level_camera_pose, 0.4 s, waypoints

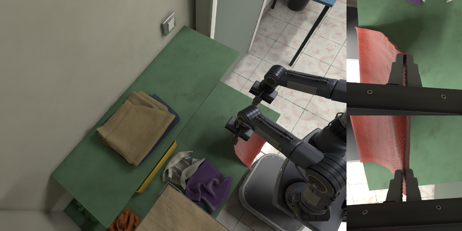R 310 1039 505, -13 99 -4, -81 -8 59, 5. L 183 1038 331, -13 99 -4, -81 -8 59, 4. Base. Camera 2070, -9 91 40, 100 10 0
R578760376487599496419492559005 L546759333487599496419492559004 B500500500

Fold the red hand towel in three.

R572769380484599499420488559007 L540768337487599497419491558000
